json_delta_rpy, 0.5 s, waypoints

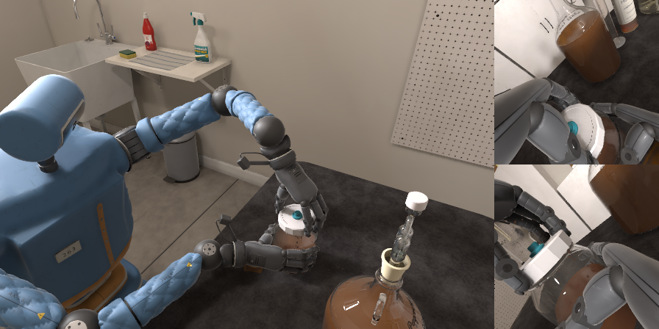R 681 265 77, 21 96 -17, 98 -21 -1, 96, tips 17 -8 122, 30 118 114, 6 115 120, -19 117 115. L 688 254 155, -1 0 -100, -97 23 1, 81, tips 16 2 124, 28 -93 126, 6 -97 125, -17 -92 121. Camera 901 -296 722, -44 69 -57, 85 52 -2

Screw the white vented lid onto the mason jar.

{"right": {"position": {"x": -0.6, "y": -0.1, "z": -3.6}, "rotation": {"roll": 0.1, "pitch": 0.1, "yaw": 0.1}, "grip": 0.94, "thumb": {"thumb_x": 0.8, "thumb_y": 24.0, "thumb_z": 2.3}, "index": {"index_x": 0.0, "index_y": -12.0, "index_z": 5.0}, "middle": {"middle_x": 0.0, "middle_y": -14.0, "middle_z": 3.0}, "ring": {"ring_x": 0.0, "ring_y": -6.2, "ring_z": 2.2}}, "left": {"position": {"x": 1.0, "y": -0.8, "z": -0.4}, "rotation": {"roll": -0.1, "pitch": -0.2, "yaw": -0.1}, "grip": 0.68, "thumb": {"thumb_x": 4.0, "thumb_y": -36.0, "thumb_z": -1.0}, "index": {"index_x": -1.4, "index_y": 16.2, "index_z": 0.3}, "middle": {"middle_x": 0.0, "middle_y": 15.1, "middle_z": -0.3}, "ring": {"ring_x": 0.0, "ring_y": 5.5, "ring_z": 0.1}}}
